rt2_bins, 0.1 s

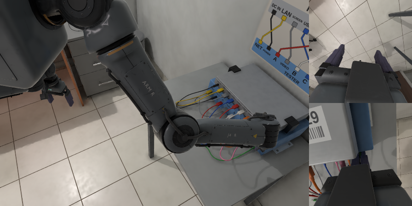R 150 -776 834, 20 -27 -94, -80 -60 0, 7. L 221 119 820, 0 0 -100, 0 -100 0, 94. Base. Camera -342 -443 1604, 63 12 -77, 19 -98 1

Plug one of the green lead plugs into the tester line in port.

0 128 128 128 128 128 128 255 128 128 128 128 128 128 0 128 128 128
